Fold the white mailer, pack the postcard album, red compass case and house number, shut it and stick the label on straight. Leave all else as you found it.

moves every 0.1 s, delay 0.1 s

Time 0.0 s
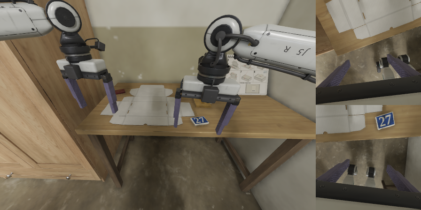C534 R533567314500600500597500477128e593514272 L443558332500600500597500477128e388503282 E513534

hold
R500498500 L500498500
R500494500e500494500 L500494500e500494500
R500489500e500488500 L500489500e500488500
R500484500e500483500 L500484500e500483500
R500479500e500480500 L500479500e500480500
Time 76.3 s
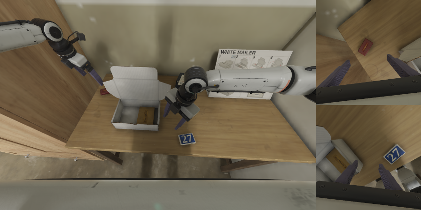C553 R517616312483599502562512422072e599537294 L407598373501597525589511455127e387522283 E500553

R525502485493516506500 L500515512504482498500
R525502486493516506500 L500515513504482498500
R525503485492516506500 L500515513504481497500e509503508
R525503485492516506500 L500515512504481497500
R525503486493516507500 L499514513504482498500
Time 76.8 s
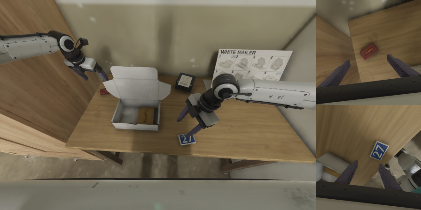C553 R531617304471596495534506406072e617540279 L407606380496595532599508489127e391525287 E500553

R523502487493516506500 L500516512504482498500
R514501492495510503500 L500516512504482497500
L499515512504482497500
R500500500500500500500 L499515512504482498500
L499514511504483498500
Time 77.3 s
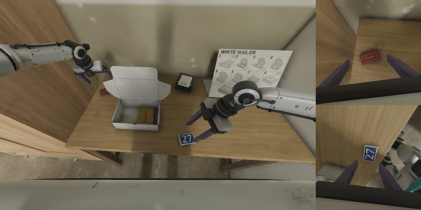C553 R538618300463593494516500401072e627541265 L407615386489593536597502524127e397529292 E500553

L500508507502490499500
L500503502
L500500501500499500500
L500500500
hold
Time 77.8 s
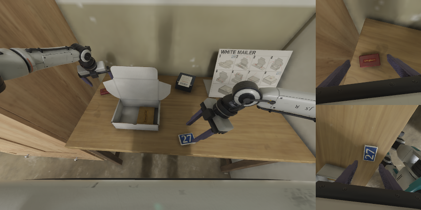C553 R538618300463593494516500401072e627541265 L406618389485592536593500537127e401532295 E500553

L500503500
L500522500500501500500
L501541500e510521504
L501546501e514525505
L501537501e513523504
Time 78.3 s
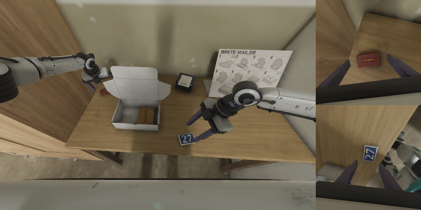C553 R538618300463593494516500401072e627541265 L407630389486592536593500536127e404537296 E500553

L501521500
hold
hold
L499500500501500500460
L499500500500500500460
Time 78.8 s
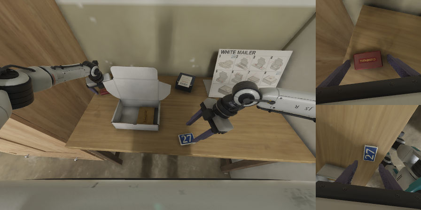C553 R538618300463593494516500401072e626541265 L407637389486592536593500536127e407544297 E500553

L500500500500500500460
hold
L499500500500500500462
hold
hold
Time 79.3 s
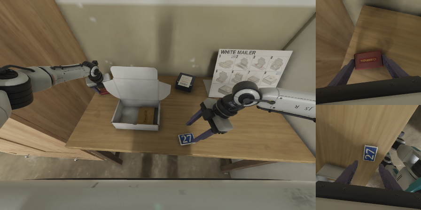C553 R538618300463593494516500401072e627541265 L407637389486592536593500536094e407544297 E500553

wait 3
L501476500
L500452499
L499443492500501500500
L498451482500502500500e472463483
L495468466500503500500e465467475
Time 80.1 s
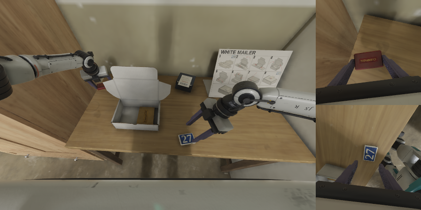C553 R538618300463593494516500401072e626541265 L407622388486592537594500535094e400534294 E500553

L493484451499504499500e457480464
L493492444499504499500e455492457
L493492444499504500500
L494493444499505500500
L494495444499505500500
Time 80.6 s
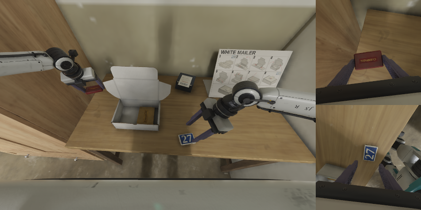C553 R539618300463593494516500401072e627541265 L404611363488592538596500529094e379524275 E500553

L495495444499505500500
L497495445499505500500
L510496449499505500500
L526497457499506500500
L541501474499506500500
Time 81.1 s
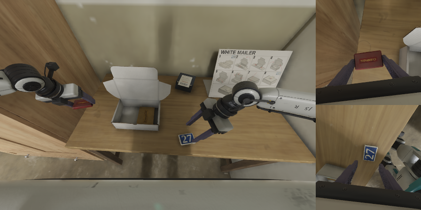C553 R539618300463593494516500401072e627541265 L403608334492592539598500520094e365528249 E500553

L552504491499506500500
L557506501499506500500
L557506505500505499500
L557506505500505499500
L557505506500505499500e534494548
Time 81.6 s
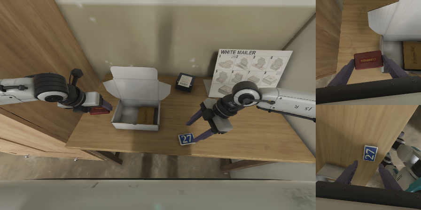C553 R538618299463593494516500401072e626541265 L430610328496592538600501510094e371526264 E500553

L557505506500505499500e537495545
R500500500 L556505506501505499500e541499541
L556505506501505500500
L556505506500505500500
L557504506500505499500
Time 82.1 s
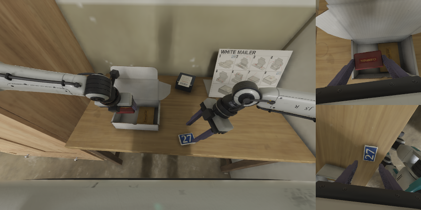C553 R538618299463593494516500401072e626541265 L461613331499592539600501501094e393524289 E500553

L552504506500505499500e543504523
L532503503
L511501501
hold
hold
